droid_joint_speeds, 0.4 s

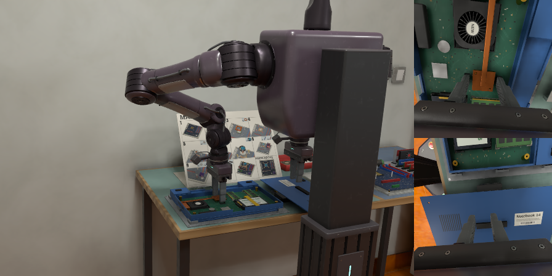R joints 83 39 -113 129 -71 -22 88, 281 -126 88, 0 0 -100, 100 1 0, 28. L joints 72 45 -108 115 -64 -23 67, 336 146 32, 0 -5 -100, 100 1 0, 50. Torso joints 803. Base. Camera -911 690 570, 90 -36 -24, -36 -93 2

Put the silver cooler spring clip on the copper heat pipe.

[0.00, 0.00, 0.00, 0.00, 0.00, 0.00, 0.00, 0.75, 0.21, 0.00, 0.13, 0.10, -0.26, 0.18, 0.53, 0.27, 0.000, 0.000, 0.000, 0.000]
